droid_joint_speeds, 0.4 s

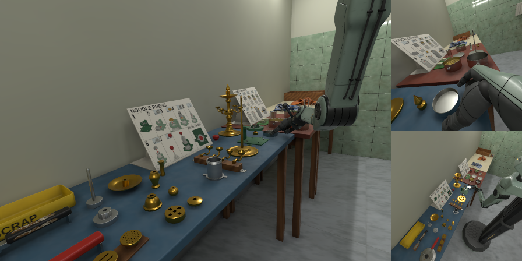R joints 60 14 71 29 -29 30, 506 -528 34, 78 0 -63, 0 -100 -1, 65, tips 19 -2 149, 20 114 150, 8 52 90, -13 48 79. Torso joints 666. Base. Camera 10 646 357, 69 -69 -23, -72 -69 -8

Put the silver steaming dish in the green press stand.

[-0.11, 0.13, -0.26, -0.05, 0.17, 0.08, 0.42, 0.000, 0.000, 0.000, 0.000, 0.000, 0.000, 0.000, 0.000, 0.000, 0.000, 0.000, 0.000, 0.000, 0.000, 0.000, 0.000]
